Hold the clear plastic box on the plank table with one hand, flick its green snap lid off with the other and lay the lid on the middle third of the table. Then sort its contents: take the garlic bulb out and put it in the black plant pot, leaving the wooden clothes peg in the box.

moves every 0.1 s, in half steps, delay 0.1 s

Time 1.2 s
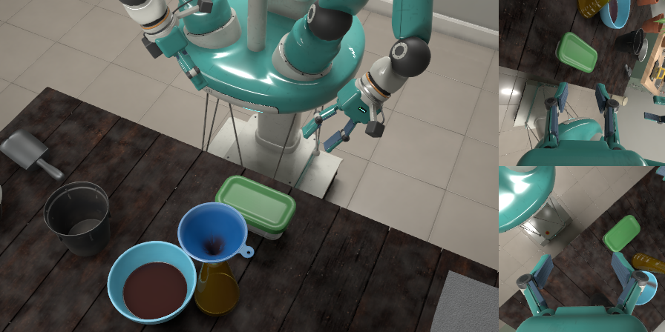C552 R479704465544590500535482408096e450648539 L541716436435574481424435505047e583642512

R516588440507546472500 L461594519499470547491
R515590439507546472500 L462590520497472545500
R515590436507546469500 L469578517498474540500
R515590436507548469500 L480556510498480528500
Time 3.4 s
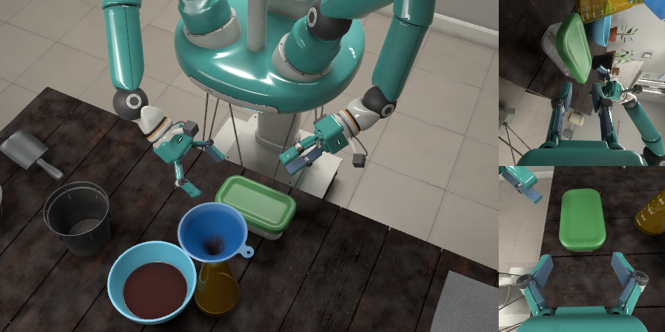C552 R486748435569563465455500411096e442672516 L530742441418539458461408489034e588653493

R516538491496500493500 L484528488501490516500
R521548487494500487500 L481534485499488520500
R525552486492500485500 L484530488499488517500
R526544485494500487500 L489520494498492513500
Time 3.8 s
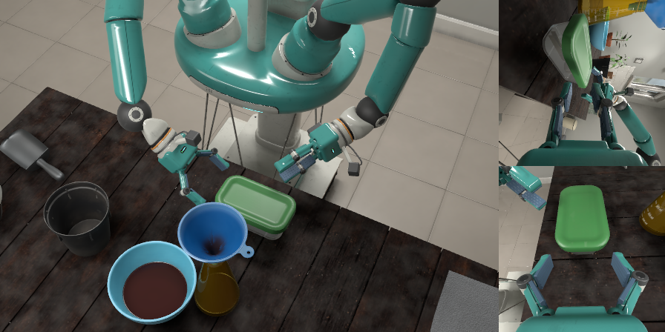C552 R490756433573558464455500411096e442678512 L527748439417531453472405487034e589661484

R532528485494500487500 L495508497498496507500
R535514485492500488500
R533508486494500490500
R529504488495500488500
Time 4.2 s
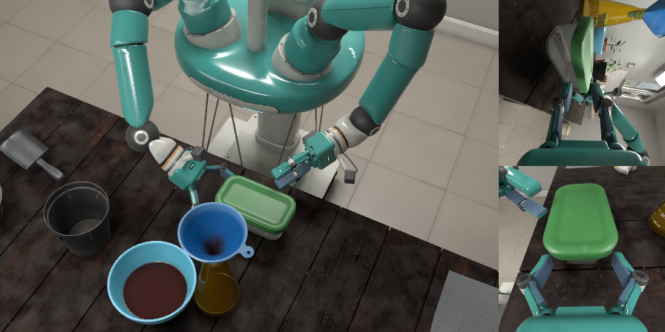C552 R496763430578549461456500410096e444687506 L526751438418526450478403487034e589666479

R523502490495500491500 L500498503
R517500493496500496500
hold
hold
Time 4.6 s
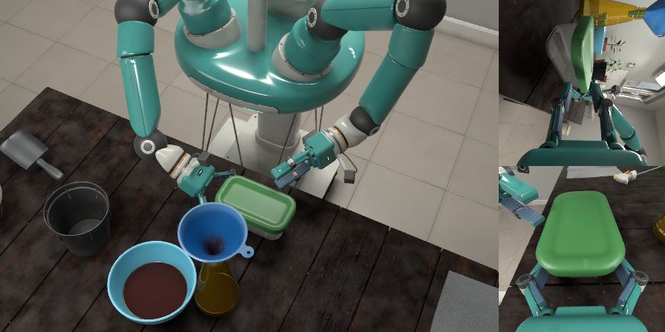C552 R501764427581543460456500410096e446691504 L525751438418526450478403487034e589666479

hold
R500496500500500500470
hold
hold
hold
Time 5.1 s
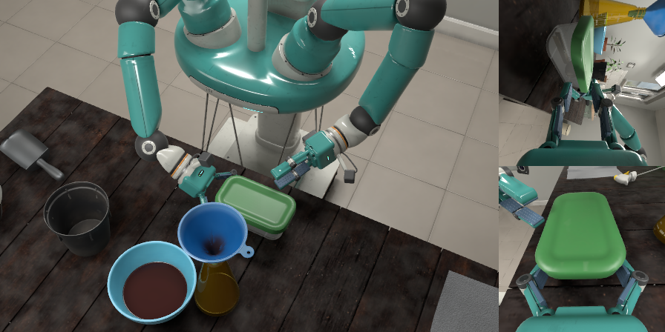C552 R501764427581543460456500410096e446691504 L526751438418526450478403487034e589666479

hold
hold
hold
hold
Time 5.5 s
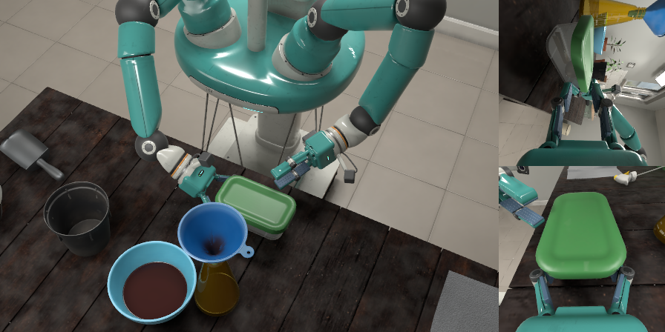C552 R501764427581543460456500410077e446691504 L525751438418526450478403487034e589666479

hold
hold
R500496503500506500500
R500494506500512500500
R501492510499518499500
